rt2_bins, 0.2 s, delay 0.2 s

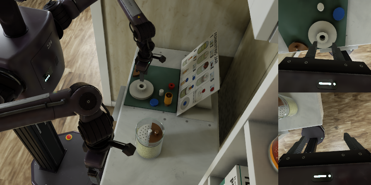R 445 -295 367, 0 0 -100, 0 -100 0, 110. L 447 281 142, 0 0 -100, -15 -99 0, 42. Base. Camera 607 -571 1095, -13 61 -78, 97 24 2

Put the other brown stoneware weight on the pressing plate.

0 128 128 128 128 128 128 0 113 162 114 128 128 128 157 128 128 128
